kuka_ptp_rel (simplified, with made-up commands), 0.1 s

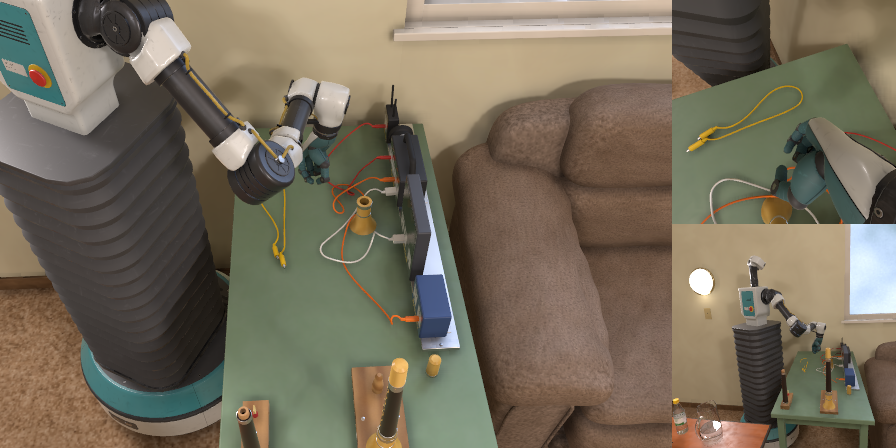R joints -18 48 110 55 -93 -45, 214 -424 853, -43 -40 -80, 31 77 -55, 10, tips 18 29 106, 18 65 108, 7 44 74, -10 40 66, -21 39 60. Torso joints 449. Base. Camera -714 -879 1922, 60 26 -76, 41 -91 1

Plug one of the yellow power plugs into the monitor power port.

PTP_REL {A1 -1.01, A2 -0.02, A3 0.18, A4 1.73, A5 -1.09, A6 -5.87}
GRIP(10.4)
